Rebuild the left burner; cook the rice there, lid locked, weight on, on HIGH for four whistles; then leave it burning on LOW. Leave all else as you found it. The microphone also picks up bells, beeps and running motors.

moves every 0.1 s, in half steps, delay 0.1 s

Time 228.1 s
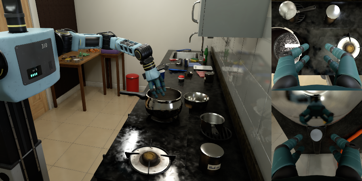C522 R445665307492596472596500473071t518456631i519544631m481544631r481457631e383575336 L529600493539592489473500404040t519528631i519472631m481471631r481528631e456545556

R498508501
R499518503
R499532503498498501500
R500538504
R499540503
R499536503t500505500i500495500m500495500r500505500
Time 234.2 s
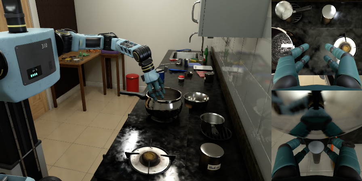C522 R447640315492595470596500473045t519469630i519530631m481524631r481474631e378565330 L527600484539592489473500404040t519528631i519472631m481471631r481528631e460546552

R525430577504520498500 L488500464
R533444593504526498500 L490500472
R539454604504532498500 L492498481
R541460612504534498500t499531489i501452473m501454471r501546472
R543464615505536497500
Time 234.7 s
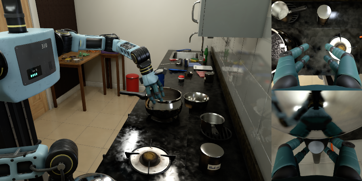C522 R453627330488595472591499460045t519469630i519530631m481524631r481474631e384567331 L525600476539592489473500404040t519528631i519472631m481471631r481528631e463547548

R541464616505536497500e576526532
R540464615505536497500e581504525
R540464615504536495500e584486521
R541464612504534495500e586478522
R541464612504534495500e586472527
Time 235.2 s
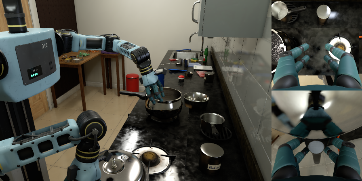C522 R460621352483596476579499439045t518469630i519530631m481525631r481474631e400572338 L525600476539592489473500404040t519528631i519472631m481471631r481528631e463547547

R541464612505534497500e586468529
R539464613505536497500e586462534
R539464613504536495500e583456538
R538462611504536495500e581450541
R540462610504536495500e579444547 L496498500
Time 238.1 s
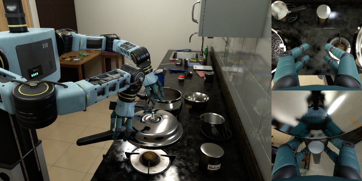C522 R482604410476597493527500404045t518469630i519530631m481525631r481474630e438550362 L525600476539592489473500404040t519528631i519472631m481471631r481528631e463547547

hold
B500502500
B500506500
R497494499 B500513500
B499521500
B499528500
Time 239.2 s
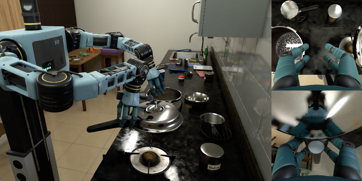C522 R487604430476597493527500404045t519469630i519530631m481525631r481474631e443550383 L529600496539592489473500404040t519528631i519472631m481471631r481528631e467547568

Ri501452472m501454470r501546472 B498559499
Ri501452472m501454470r501546472 B498562500
Ri501452473m501454470r501546473 B498564500
B498565500
B497565499
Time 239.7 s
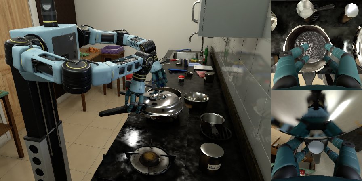C522 R494604463476597493527500404045t519469630i519530631m481524631r481474631e449550412 L537600529539592489473500404040t519528631i519472631m481471631r481528631e474547598

B497565500
B498564500
Ri501452473m501454471r501546473 B498562500
Ri501452473m501454471r501546473 B498559500
Ri501452472m501454470r501546472 B498556500
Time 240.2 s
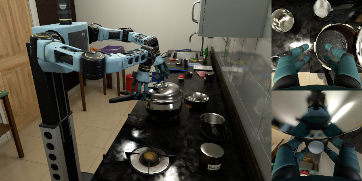C522 R501604496476597493527499404045t519469630i519530631m481524631r481474631e456550445 L544600562539592489473500404040t519528631i519472631m481471631r481528631e481547630

Ri501452472m501454470r501546472 B498551500
Ri501452472m501454470r501546473 L495496496 B498546499
Ri501452472m501454470r501546473 B499540500
Ri501452472m501454470r501546473 B499535500
Ri501452472m501454470r501546473 B499528500
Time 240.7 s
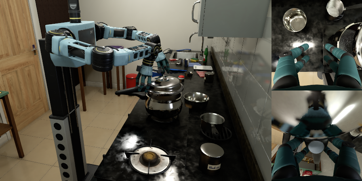C522 R506604518476597493527499404045t519469630i519530631m481524631r481474631e461550469 L548600583539592489473500404040t519528631i519472631m481471631r481528631e487547655

Ri501452472m501454470r501546473 B499521500
Ri501452472m501454470r501546473 B500513500
Ri501452472m501454470r501546473 B500506500
Ri501452472m501454470r501546473
Ri501452472m501454470r501546473
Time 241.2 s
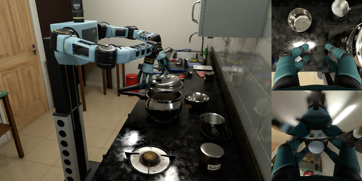C522 R508604527476597493527499404045t519469630i519530631m481524631r481474631e464550479 L551600593539592489473500404040t519528631i519472631m481471631r481528631e489547664

Ri501452472m501454470r501546473
Ri501452472m501454470r501546473
Ri501452472m501454470r501546473
Ri501452472m501454470r501546473
Ri501452472m501454470r501546473
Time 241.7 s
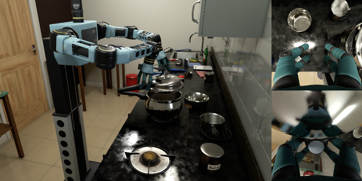C522 R508604527476597493527500404045t519469630i519530631m481524631r481474631e464550479 L551600593539592489473500404040t519528631i519472631m481471631r481528631e489547664

Ri501452472m501454470r501546473
Ri501452472m501454470r501546473
Ri501452472m501454470r501546473
Ri502452472m501454470r502546473
Ri502452472m501454470r502546473
R497498499i502452472m501454470r502546473
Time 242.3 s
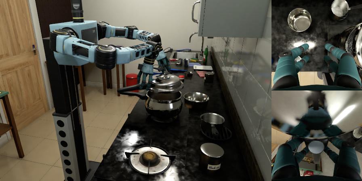C522 R508604527476597493527500404045t519469630i519530631m481524631r481474631e464550479 L551600592539592489473500404040t519528631i519472631m481471631r481528631e489547664

R496502497i502452472m501454470r502546473
R496508497t499531490i502452472m501454470r502546473
R495518496504502498500i502452472m502454470r502546473
R495526496i502452472m502454470r502546473
R495528496504502498500i502452472m502454470r502546473
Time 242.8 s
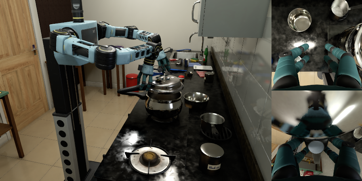C522 R508606527476597493526500404045t518469630i519530631m481524631r481474631e464551479 L551600593539592489473500404040t519528631i519472631m481471631r481528631e489547664

R497524495t500531489i502452472m502454470r502546473
R496518497i502452472m502454470r502546473
R496514497i502452472m502454470r502546473
R497512499i502452472m502454470r502546473
R497512499i502452472m502454470r502546473
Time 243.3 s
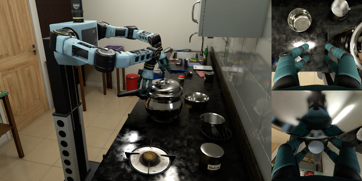C522 R508612526475597495526501403045t519469630i519530631m481524631r481474631e463554479 L551600592539592489473500404040t519528631i519472631m481471631r481528631e489547664

R497512499i502452472m502454470r502546473
R497512499i502452472m502454470r502546473
R497510499i502452472m502454470r502546473
R496508500i502452472m502454470r502546473
R496506500i502452472m502454470r502546473
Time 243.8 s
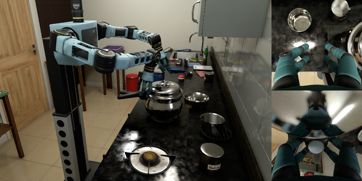C522 R508615526475597495526501403045t519469630i519530631m481524631r481474631e463555479 L551600593539592489473500404040t519528631i519472631m481471631r481528631e489547664

R497506499i502452472m502454470r502546473
Ri502453472m502454470r502546473
Ri502453473m502455470r502546473
Ri502453473m502455470r502546472
R497498499i502453473m502455470r502546472
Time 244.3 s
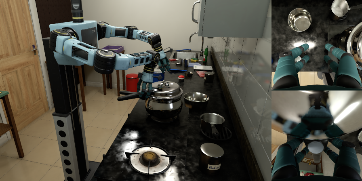C522 R508616526476597494526500403044t519469630i519529631m481524630r481474631e463556480 L551600593539592489473500404040t519528631i519472631m481471631r481528631e489547664

R497498499504502498500i502453473m502455471r502546472
Ri502453473m502455471r502546472
Ri502453473m502455471r502546472
Ri502453473m502455471r502546472
Ri502453473m502455471r502546472
R500496496i502453473m502455471r502546472
Ri502453473m502455471r502546472
R502496495i502453473m502455471r502546472
R500496496i502453473m502455471r502546472
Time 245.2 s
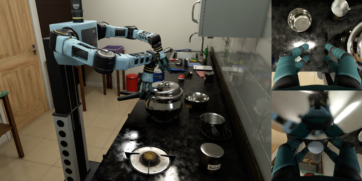C522 R508616526476597494525500403044t519468630i519529631m481524630r481474631e462556479 L551600593539592489473500404040t519528631i519472631m481471631r481528631e489547664

R500496496i502453473m502455471r502546472
Ri502453473m502455471r502546472
Ri502453473m502455471r502546472
Ri502453473m502455471r502546472
R497498499i502453473m502455471r502546472
Ri502453473m502455471r502546472
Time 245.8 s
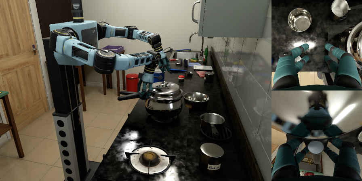C522 R508616525475597495526501403045t519468630i519529631m481524630r481474631e462556479 L551600593539592489473500404040t519528631i519472631m481471631r481528631e489547664

R497500499i502453473m502455471r502546472
Ri502453473m502455471r502546472
Ri502453473m502455471r502546472
Ri502453473m502455471r502546472
Ri502453473m502455471r502546472
Ri502453473m502455471r502546472
Ri502453473m502455471r502546472
R497496499i502453473m502455471r502546472
Ri502453473m502455471r502546472
R497502499500500500500t500520495i502469488m501470486r502531487
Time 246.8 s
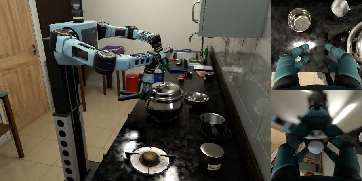C522 R508617526475597495525501403045t519468630i519529631m481524630r481474631e462556479 L551600593539592489473500404040t519528631i519472631m481471631r481528631e489547664

R497504499t500503500i500494499m500494499r500506499
Rt500498500i500502500m500502500r500498500
R496502500t500496500i500503500m500503500r500497500
Rt500496500i500504500m500504500r500496500
hold
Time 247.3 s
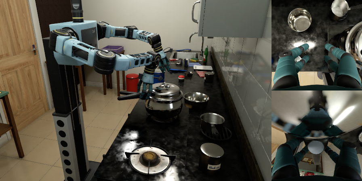C522 R508617526475597495525501403050t519466631i519532631m481527631r481471631e463556480 L550600593539591489473500404040t519528631i519472631m481471631r481528631e489547664

hold
Rt500502500
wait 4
R497494499
R497490499
R496478497
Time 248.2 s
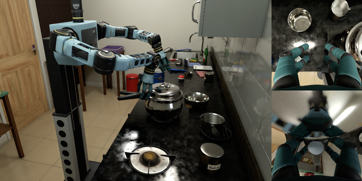C522 R508618526475597495525501403054t519465631i519535631m481529631r481469631e462557480 L551600593539592489473500404040t519528631i519472631m481471631r481528631e489547664

R494468497
R489452497
R483444498500502496500
R475448500502504487500e488478468
R468460503502506478500m500505500r500496500
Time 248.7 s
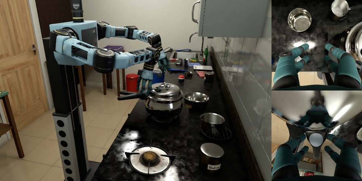C522 R507612525476597495525501403054t519465631i519535631m481529631r481469631e462554478 L551600593539592489473500404040t519528631i519472631m481471631r481528631e489547664

R463476508505508470500m500506500
R461490512504510464500t500499500
R462498513505510459500i500501500
R460502514504512457500
R460502514506512456500
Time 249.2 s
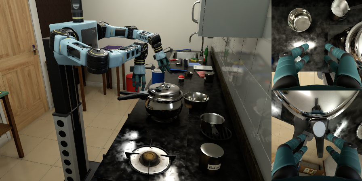C522 R501606527498600498520498402054t519465631i519535631m481535631r481465631e456552468 L550600592539592489473500404040t519528631i519472631m481471631r481528631e489547664

R460504514506512456500
R461504516506512456500
R461502516506512456500
R459502517506510456500
R459504517504510457500
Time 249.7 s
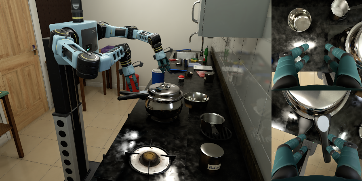C522 R495606530527596500511497401055t519464631i519535631m481535631r481465631e447555460 L550600592539592489473500404040t519528631i519472631m481471631r481528631e489547664

R461504516504510457500
R465504516505510459500e473546501
R473502512505510466500e471554504
R480502509503508476500e472552508
R487500505501504486500e482532505
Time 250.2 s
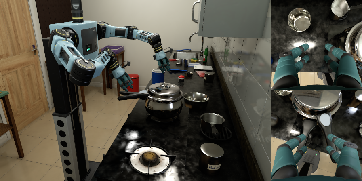C522 R488607533555584501503499400055t519464631i519535631m481535631r481465631e441563458 L550600592539592489473500404040t519528631i519472631m481471631r481528631e489547664

Re490516503
hold
hold
hold
Rt500497501i500503501m500504501r500496501
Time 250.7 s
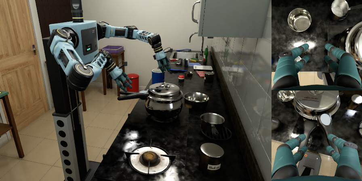C522 R486607534562579500500500400055t519464631i519535631m481535631r481465631e439567459 L551600592539592489473500404040t519528631i519472631m481471631r481528631e489547664

Rt500481501i500519501m500519501r500481501
Rt500463495i500540494m500540494r500460494
Rt500451484i500547486m500547486r500450484
Rt500463483i500542481m500542481r500458481
Rt500478486
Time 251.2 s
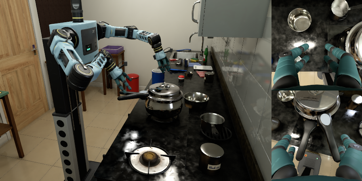C522 R486607534562579500500500400112t519428627i519569628m481569628r481431628e439567459 L550600592539592489473500404040t519528631i519472631m481471631r481528631e489547664

hold
hold
hold
R497510499
R497524499e488518502
R497542499e476534506
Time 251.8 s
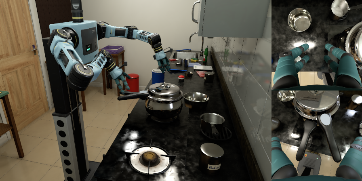C522 R486607534562579500500500400112t519407614i519595613m481594613r481406613e439567459 L550600592539592489473500404040t519528631i519472631m481471631r481528631e489547664

R497554499e466544509
R497556499500500500500e464544510
R497552499t500506504i500494504m500494504r500505504e464540510
R497538499e471532509
R497524499t500506504m500494504e477524508
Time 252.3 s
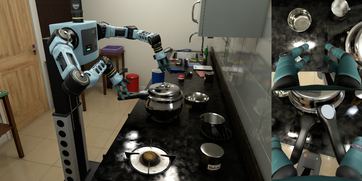C522 R486617534561579500500500400112t519409615i519593614m481593614r481407614e433575461 L550600592539592489473500404040t519528631i519472631m481471631r481528631e489547664

Rt500506503i500495503m500501500r500504502
Rt500506503i500494503r500504502
Rt500505503i500494503r500504502
Rt500506504i500495503m500501499r500505503
Ri500494504m500502498r500506503
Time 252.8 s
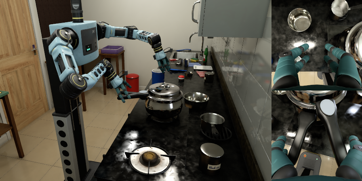C522 R486620534561579500500500400112t519419621i519584620m481591616r481413618e430578461 L550600592539592489473500404040t519528631i519472631m481471631r481528631e489547664

Rt500504503i500494504m500502498r500505503
Rt500504503i500495504r500505504
Rt500504503i500495503r500505504
Rt500505503i500495503r500506504
Rt500505503i500495503r500502501
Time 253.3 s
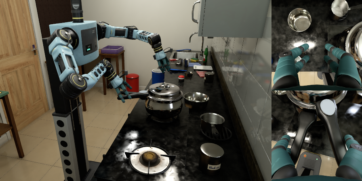C522 R486620534561579500500500400112t519426627i519576625m481593614r481421623e430578461 L551600592539592489473500404040t519528631i519472631m481471631r481528631e489547664

Rt500505503i500496503
Rt500505503i500501500
Rt500505501i500501499
Rt500506501
Rt500505500
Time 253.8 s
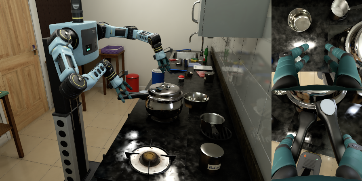C522 R486620534561579500500500400112t519434631i519574627m481593614r481422624e430578461 L551600592539592489473500404040t519528631i519472631m481471631r481528631e489547664

Rt500505500
Rt500505500
Rt500505500
Rt500505500
Rt500505500i500501500
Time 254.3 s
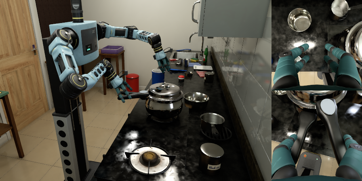C522 R486620534561579500500500400112t519443631i519574626m481593614r481422624e430578461 L551600592539592489473500404040t519528631i519472631m481471631r481528631e489547664

Rt500505500
Rt500505500
Rt500505500
Rt500505500
Rt500505500
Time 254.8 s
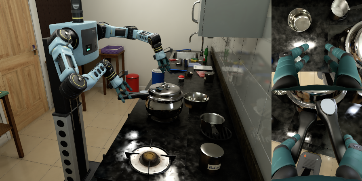C522 R486620534561579500500500400110t519450631i519575626m481593614r481422624e430578461 L551600592539592489473500404040t519528631i519472631m481471631r481528631e489547664

Rt500505500
Rt500505500
Rt500505500
Rt500505500
Rt500505500
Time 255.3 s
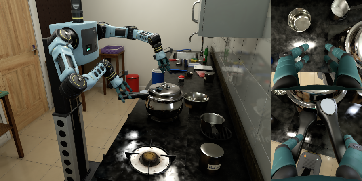C522 R486620534561579500500500400102t519457631i519576626m481593614r481422624e430578461 L551600592539592489473500404040t519528631i519472631m481471631r481528631e489547664

Rt500505500
Rt500505500
Rt500505500
Rt500505500
Rt500505500
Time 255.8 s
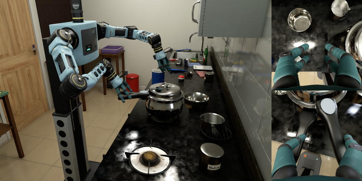C522 R486620534561579500500500400094t519466631i519576626m481593614r481422624e430578461 L551600592539592489473500404040t519528631i519472631m481471631r481528631e489547664

Rt500505500
Rt500505500
Rt500505500
Rt500505500
Rt500505500
